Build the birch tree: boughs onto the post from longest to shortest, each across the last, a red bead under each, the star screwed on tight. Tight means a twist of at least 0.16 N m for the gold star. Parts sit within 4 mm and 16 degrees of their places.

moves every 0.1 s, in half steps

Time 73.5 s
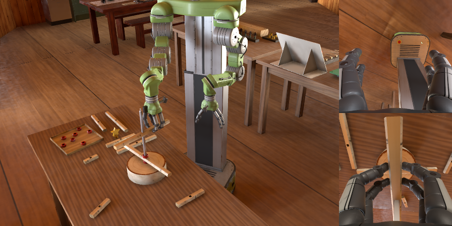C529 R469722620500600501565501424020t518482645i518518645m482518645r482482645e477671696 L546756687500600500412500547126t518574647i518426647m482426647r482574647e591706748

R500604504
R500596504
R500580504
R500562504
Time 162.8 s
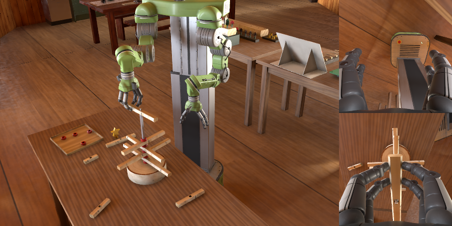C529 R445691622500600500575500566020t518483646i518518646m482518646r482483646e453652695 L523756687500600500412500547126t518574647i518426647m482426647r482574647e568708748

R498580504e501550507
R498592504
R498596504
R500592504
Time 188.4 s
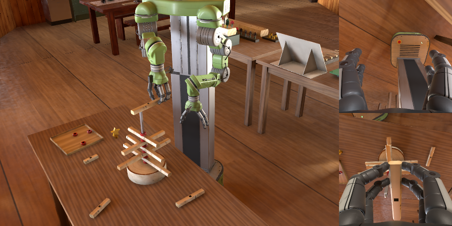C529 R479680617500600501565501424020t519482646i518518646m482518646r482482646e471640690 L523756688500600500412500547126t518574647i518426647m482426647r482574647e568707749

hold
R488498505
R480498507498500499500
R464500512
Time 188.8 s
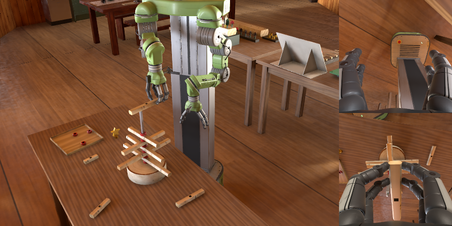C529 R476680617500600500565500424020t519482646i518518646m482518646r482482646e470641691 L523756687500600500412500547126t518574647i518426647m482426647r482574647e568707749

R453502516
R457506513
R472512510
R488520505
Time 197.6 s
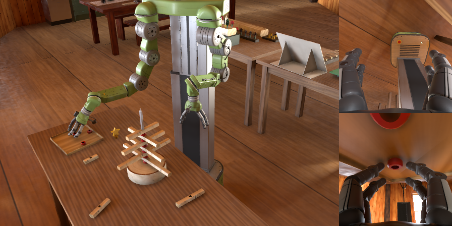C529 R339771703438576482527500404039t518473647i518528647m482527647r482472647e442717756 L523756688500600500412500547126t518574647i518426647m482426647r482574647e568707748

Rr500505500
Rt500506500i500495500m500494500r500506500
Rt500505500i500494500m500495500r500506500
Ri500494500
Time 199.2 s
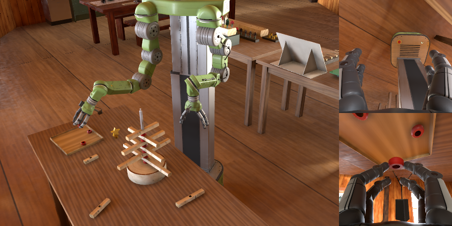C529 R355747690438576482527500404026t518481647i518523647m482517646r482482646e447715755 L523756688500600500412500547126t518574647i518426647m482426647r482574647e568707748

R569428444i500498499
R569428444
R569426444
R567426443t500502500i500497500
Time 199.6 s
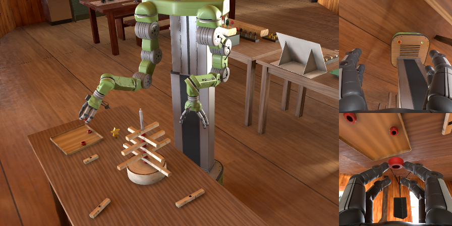C529 R369732678438576482527500404027t518480647i518523647m482517646r482482646e448712750 L523756688500600500412500547126t518574647i518426647m482426647r482574647e568707748

R567426443t500503499i500496499m500498499r500502499
R569426444t500504499i500495499m500497499
R569426444t500503499i500496499m500498500
R569428444500502500500i500497499m500500501
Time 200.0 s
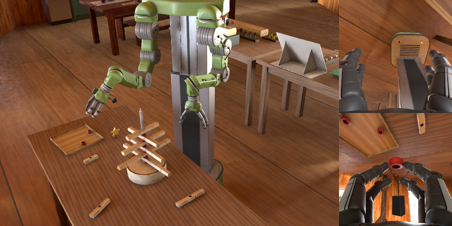C529 R383717667438576482527500404026t518481646i518523647m482515646r482483645e449707741 L523756688500600500412500547126t518574647i518426647m482426647r482574647e568707748

R567426443t500502500r500499501
R569426444m500501500
R568428446t500501500i500498500m500501500
R568428446r500499500
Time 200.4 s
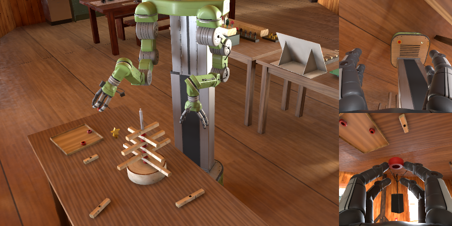C529 R397703655437576483527500404026t518481647i518523647m482516646r482482646e451698730 L523756687500600500412500547126t518574647i518426647m482426647r482574647e568707748

R568428446m500501500
R569430444
R571436443
R575440440
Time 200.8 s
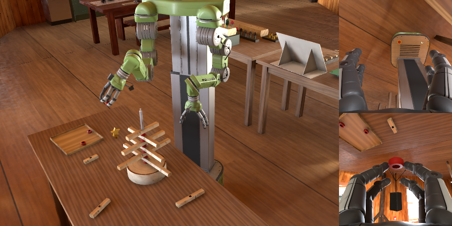C529 R411689643437576483526500404026t518481647i518523647m482517646r482482646e456687718 L523756688500600500412500547126t518574647i518426647m482426647r482574647e568707748

R576444439
R577450437
R580456436
R582462435
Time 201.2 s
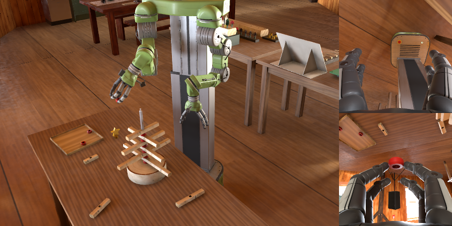C529 R428679629437576484526501403026t518481647i518523647m482517646r482482646e463674706 L523756687500600500412500547126t518574647i518426647m482426647r482574647e568707748

R582470435
R583478434
R582486433
R573492440
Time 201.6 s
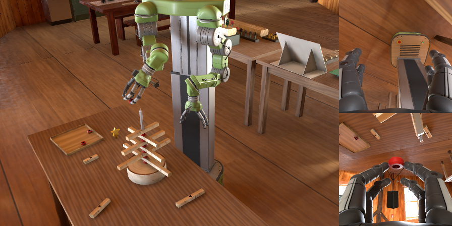C529 R445675615437576484526501403026t518481647i518523647m482517646r482481646e472661695 L523756687500600500412500547126t518574647i518426647m482426647r482574647e568707748

R562498452
R543502466
R527502480
R511502492
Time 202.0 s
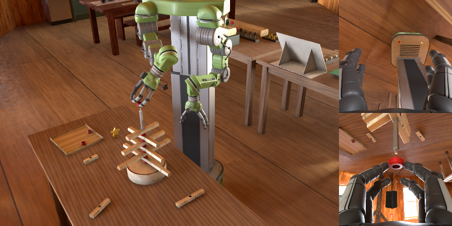C529 R454675608437576484526501403026t518481647i518523647m482517646r482481646e478652690 L523756687500600500412500547126t518574647i518426647m482426647r482574647e568707748

hold
hold
hold
hold
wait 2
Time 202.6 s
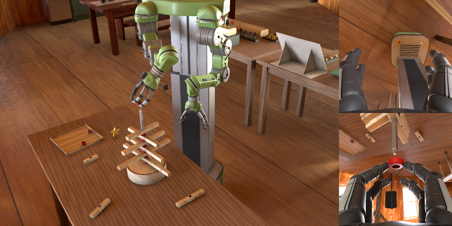C529 R453676607438576483527500404026t518481647i518523647m482517646r482481646e478653690 L523756687500600500412500547126t518574647i518426647m482426647r482574647e568707749

R499498506
hold
hold
R498498504
hold
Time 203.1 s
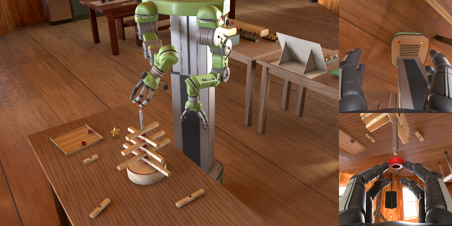C529 R453676608438576483527500404026t518481647i518523647m482517646r482481646e478653690 L523756687500600500412500547126t518574647i518426647m482426647r482574647e568707749

R496502503
R495512504
R494520506
R495526504
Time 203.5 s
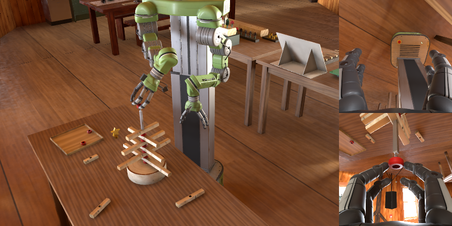C529 R453679608438576483527500404026t518481647i518523647m482517646r482481646e477655691 L523756687500600500412500547126t518574647i518426647m482426647r482574647e568707748

R498528504
R498528504
R500532504
R500542504
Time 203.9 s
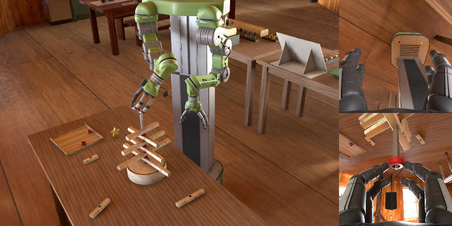C529 R453686608438576483527500404026t518481647i518523647m482517646r482481646e477659691 L523756687500600500412500547126t518574647i518426647m482426647r482574647e568707749

R499556502
R499574502
R498584504
R500574504
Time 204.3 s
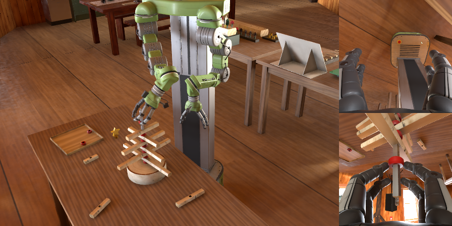C529 R452701608438576483526500404026t518481647i518523647m482517646r482481646e477667693 L523756687500600500412500547126t518574647i518426647m482426647r482574647e568707749

R500554504
R500536504
R500520504
hold
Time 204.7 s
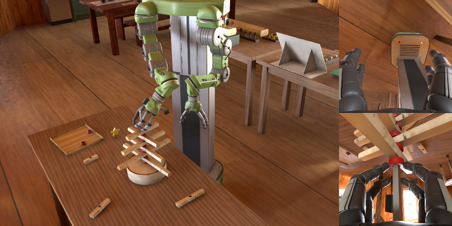C529 R453708608438576483526500404026t518481647i518523647m482517646r482481646e477671694 L523756687500600500412500547126t518574647i518426647m482426647r482574647e568707749

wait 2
Ri500499500
Rt500499500i500499500
R498500504i500501500m500501500r500499500
Rt500498500i500502500m500502500r500498500
Rt500497500i500503500m500503500r500497500
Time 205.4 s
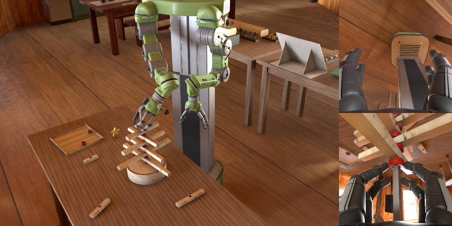C529 R452708608438576483527500404029t518480647i518524647m482518646r482480646e477671694 L523756687500600500412500547126t518574647i518426647m482426647r482574647e568707749

Rt500497500i500503500m500504500r500496500
Rt500493500i500506499m500508500r500493500
Ri500503499
Ri500501499
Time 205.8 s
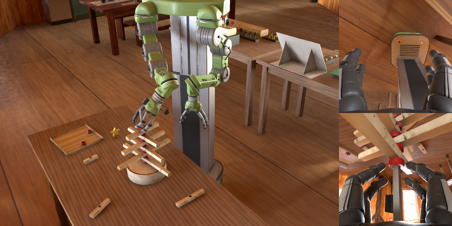C529 R452708608438576483527500404040t518473647i518529647m482525646r482474646e477671694 L523756687500600500412500547126t518574647i518426647m482426647r482574647e568707749

Rt500499500i500499500m500503500
R504496505
R511494506
R524488511
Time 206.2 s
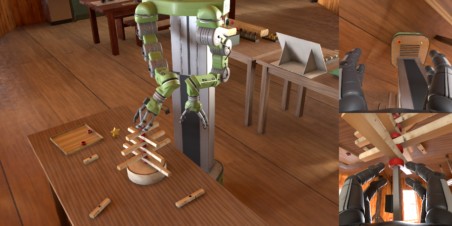C529 R454708608438576483527500404039t518472647i518528647m482527646r482473646e477671694 L523756687500600500412500547126t518574647i518426647m482426647r482574647e568707749

R542480516
R553472519
R556468519
R546470516
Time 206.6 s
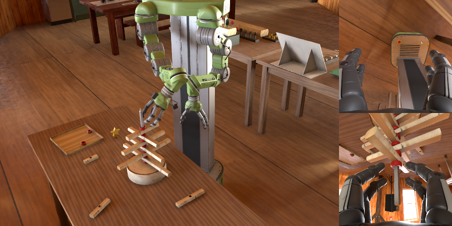C529 R465702611438576482527500404039t518472647i518528647m482528646r482473646e482670695 L523756688500600500412500547126t518574647i518426647m482426647r482574647e568707749

R532478513e517476502 Le498502499
R516488509e510484498
R504494505e504494497
Re502500496
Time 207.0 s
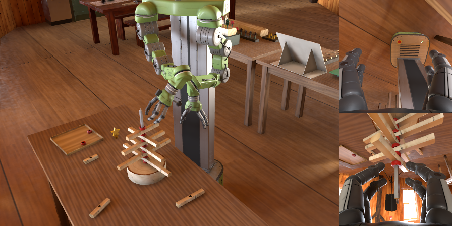C529 R468700612438576483527500404039t518472647i518528647m482528646r482473646e485668696 L523757688500600500412500547126t518574647i518426647m482426647r482574647e568708748

hold
hold
B500501500
B501504500
B502510500
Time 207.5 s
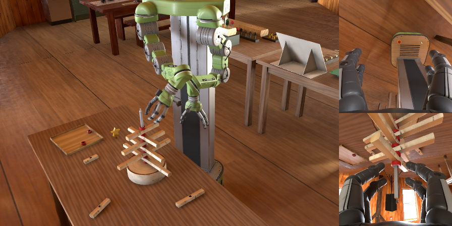C529 R468700612438576483527500404039t518472647i518528647m482528646r482473646e485667695 L523756687500600500412500547126t518574647i518426647m482426647r482574647e568708748

B502516500
B503522500
B504527500
B505532500
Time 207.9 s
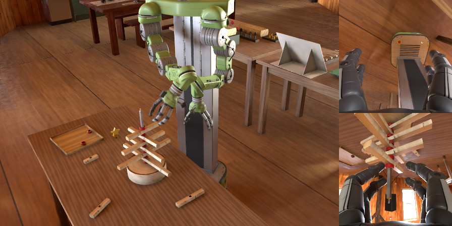C529 R475700607438576483527500404039t518472647i518528647m482528646r482473646e492667690 L530756682500600500412500547126t518574647i518426647m482426647r482574647e575708743

B505537499
B505542499
B506546500
B507549500
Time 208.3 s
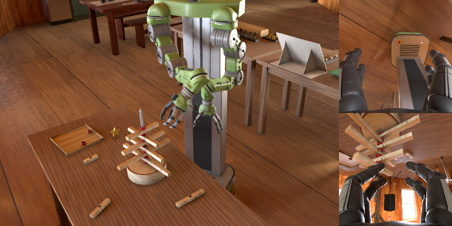C529 R488700597438576483527500404039t518472647i518528647m482528646r482473646e505667680 L543756672500600500412500548126t518574647i518426647m482426647r482574647e589708733

B507553500
B507556500
B508559500
B509561499
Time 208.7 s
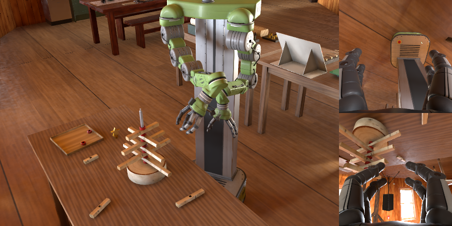C529 R507700584438576483527500404039t518472647i518528647m482528646r482473646e524667667 L562756659500600500412500548126t518574647i518426647m482426647r482574647e607708720

B509564499
B509564500
B509565500
B509565499
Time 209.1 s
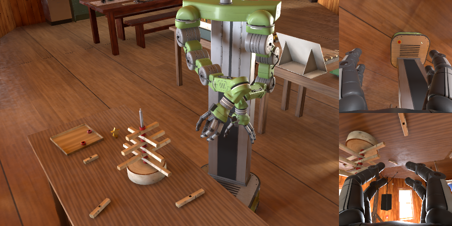C529 R529700567438576483526500404039t518472647i518528647m482528646r482473646e545667651 L584757643500600500412500548126t518574647i518426647m482426647r482574647e629708704

B508565499
B508564500
B508564500
B509562500
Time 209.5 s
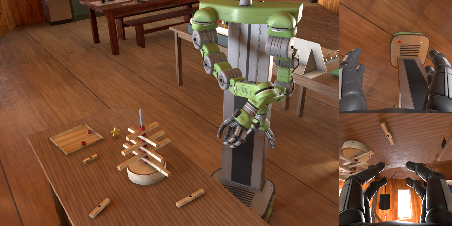C529 R550700552438576483526500404039t518472647i518528647m482528646r482473646e567667635 L605756627500600500412500548126t518574647i518426647m482426647r482574647e651708688

B508560500
B508556500
B507553499
B507550499
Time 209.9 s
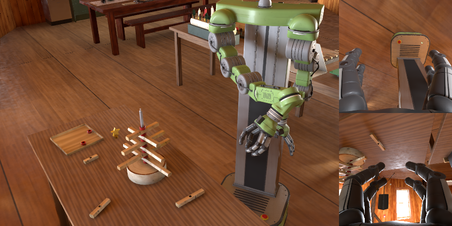C529 R569700537437576483526500403039t518472647i518528647m482528646r482473646e586668621 L625757613500600500412500548126t518574647i518426647m482426647r482574647e670708673

B506546500
B506542500
B505538500
B505533499
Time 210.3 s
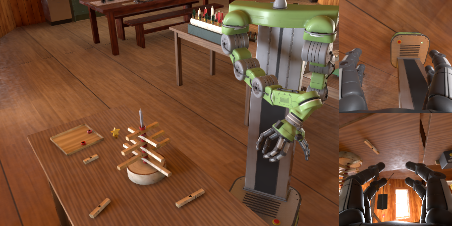C529 R584700527437576483526500403039t518472647i518528647m482528646r482473646e601668610 L639756602500600500412500548126t518574647i518426647m482426647r482574647e685708663

B504527500
B503522500
B502517500
B501511500
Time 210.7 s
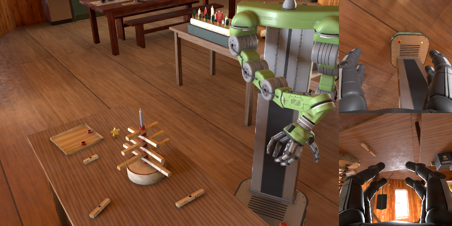C529 R592700521437576483526500403039t518472647i518528647m482528646r482473646e609668605 L647757596500600500412500548126t518574647i518426647m482426647r482574647e693708657

B501505500
hold
hold
hold
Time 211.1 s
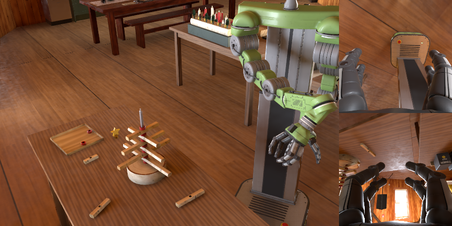C529 R592700521438576483526500403039t518472647i518528647m482528646r482473646e610668604 L648756596500600500412500548126t518574647i518426647m482426647r482574647e694708656

hold
hold
hold
hold
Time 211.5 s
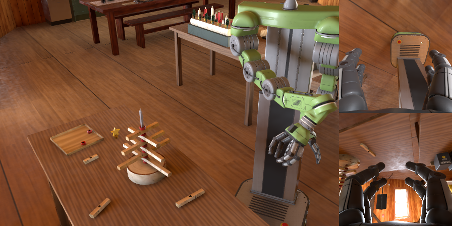C529 R593700520437576483526500403039t518472647i518528647m482528646r482473646e610667604 L648756595500600500412500548126t518574647i518426647m482426647r482574647e693708656

hold
R491506509501498498500
R482514513500498496500
R465528522503496490500
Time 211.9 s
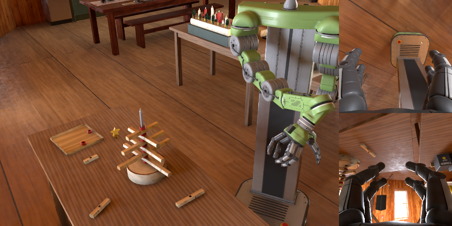C529 R591702521439577483527500404039t518472647i518528647m482528646r482473646e608670605 L648756595500600500412500548126t518574647i518426647m482426647r482574647e693708656

R449540532503494486500
R431554540505492482500
R421562546506490480500
R417566549509490480500
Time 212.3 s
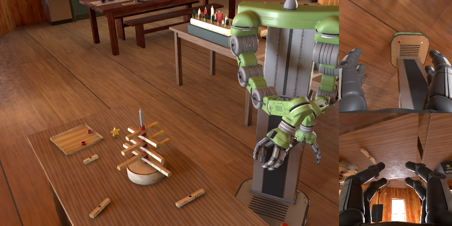C529 R578712528449584482532500405039t518472647i518528647m482528646r482473646e598684612 L648756595500600500412500548126t518574647i518426647m482426647r482574647e693708656

R417568549509490480500
R418566547509490480500
R418566547509490480500
R418566547509490480500
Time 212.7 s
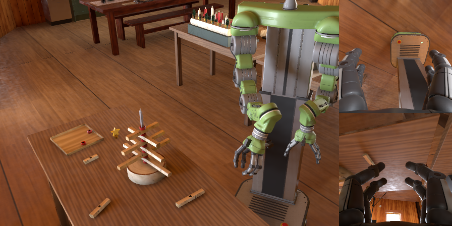C529 R562727538464592484540500408039t518472647i518528647m482528646r482473646e586694621 L648756596500600500412500548126t518574647i518426647m482426647r482574647e693708656

R418568547509490480500
R418566547509490482500
R418566547509490482500
R420568548510490481500
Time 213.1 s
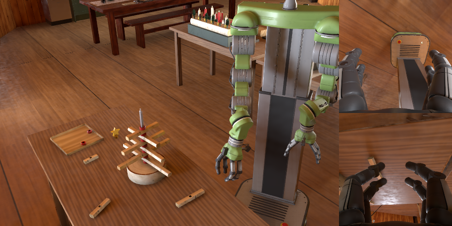C529 R545741547478597489546500411039t518472647i518528647m482528646r482473646e576700627 L648756596500600500412500548126t518574647i518426647m482426647r482574647e693708656

R418568547510490481500
R418566547510490481500
R420566548509490482500
R428558541509490484500
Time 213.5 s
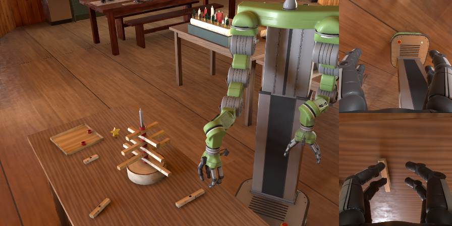C529 R529755557492600495553500415039t518472647i518528647m482528646r482473646e565701630 L648756596500600500412500548126t518574647i518426647m482426647r482574647e693708656

R440548536509492487500
R457532525506494492500
R475520516503496495500
R489508508
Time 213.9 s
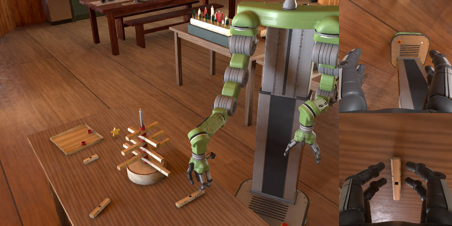C529 R519764562500600500557500418039t518472647i518528647m482528646r482473646e559699629 L648756596500600500412500548126t518574647i518426647m482426647r482574647e693708656

hold
R501498503
hold
R502502501
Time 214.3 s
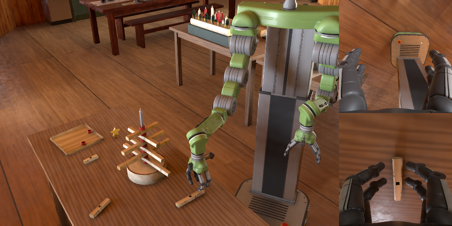C529 R519764563500600500557500418039t518472647i518528647m482528646r482473646e558699629 L648756596500600500412500548126t518574647i518426647m482426647r482574647e693708656

R501510498
R500522496
R499536493
R501546494
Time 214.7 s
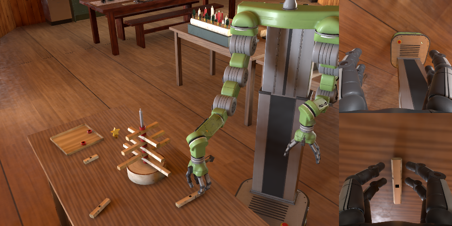C529 R519768562500600500557500418039t518472647i518528647m482528646r482473646e558698628 L648756596500600500412500548126t518574647i518426647m482426647r482574647e693708656

R502542496
R500528500
R499512502
R501502503
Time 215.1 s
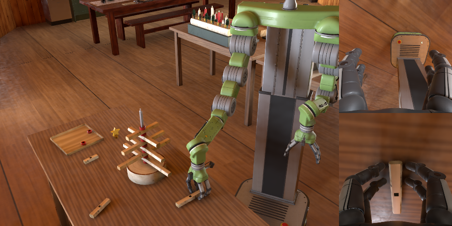C529 R518775561500600500557500418039t518472647i518528647m482527646r482473646e557697626 L648756596500600500412500548126t518574647i518426647m482426647r482574647e693708656

hold
hold
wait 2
R502498501
R503498499
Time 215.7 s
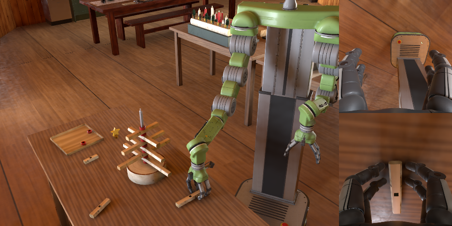C529 R519775561500600500557500418039t518472647i518528647m482527646r482473646e557698626 L648756596500600500412500548126t518574647i518426647m482426647r482574647e693708656

hold
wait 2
Rt500506500i500494500m500495500r500505500
Rt500512500i500489500m500489500r500511500
Rt500504499i500495499m500495499r500505499
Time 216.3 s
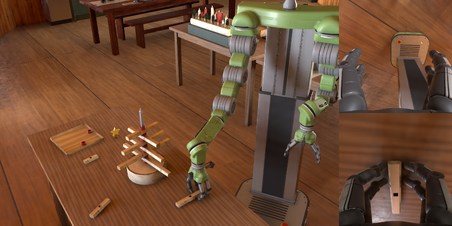C529 R519775561500600500557500418029t518478647i518523647m482523646r482477646e557697626 L648756596500600500412500548126t518574647i518426647m482426647r482574647e693708656

Rt500512496i500483494m500483495r500517495
Rt500501500i500499500m500497500r500499500
Rt500503500i500497500m500497500r500503500
Rt500511496i500484494m500484494r500516494
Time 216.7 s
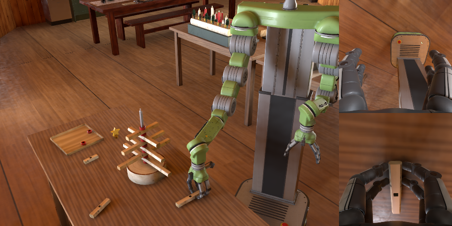C529 R519775561500600500557500418024t518481647i518520647m482520646r482480646e557697626 L648756596500600500412500548126t518574647i518426647m482426647r482574647e693708656

Rt500521490i500470486m500472486r500530486
R502492501t500523489i500468483m500469484r500532484
R502482501t500521490
R497464501500504500500t500521490
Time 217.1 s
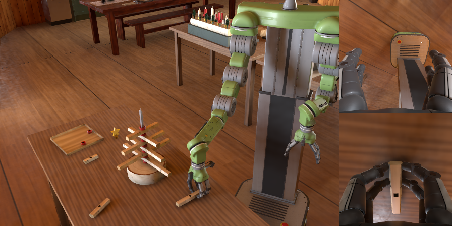C529 R519774560500600500557500418020t518483646i518518645m482518645r482482645e557698626 L648756596500600500412500548126t518574647i518426647m482426647r482574647e693708656

R487444502502510501500
R470426500500520500500i500468484m500469484
R453420500500530500500
R441416500500536500500
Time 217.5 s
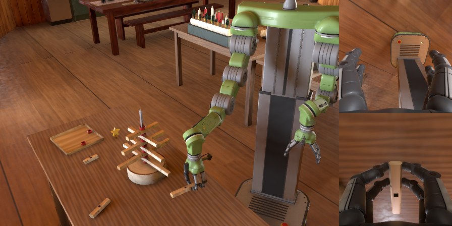C529 R513760560500600500545500411019t518483646i518518645m482518645r482482645e554695626 L648756596500600500412500548126t518574647i518426647m482426647r482574647e693708656

R438416501502538501500
R441418505502540501500
R443416508500540500500
R444414511500540500500
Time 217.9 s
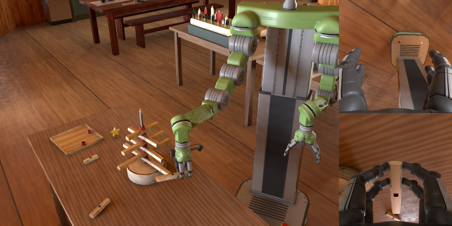C529 R500743561500600500519500402019t518483646i518518645m482518645r482482645e547685623 L648756596500600500412500548126t518574647i518426647m482426647r482574647e693708656

R447416515500538500500
R448416517500538500500
R450416521500540500500
R453418525502540501500
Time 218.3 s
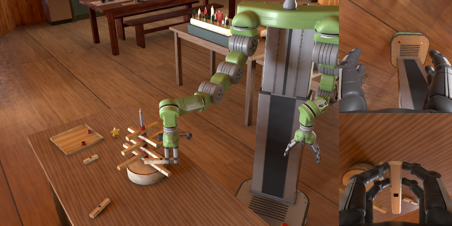C529 R489726564500600499491499400019t518483646i518518645m482518645r482482645e539676622 L648756596500600500412500548126t518574647i518426647m482426647r482574647e693708656

R453416529502540501500
R454416530500538500500
R456416535500538500500
R459416539500538500500
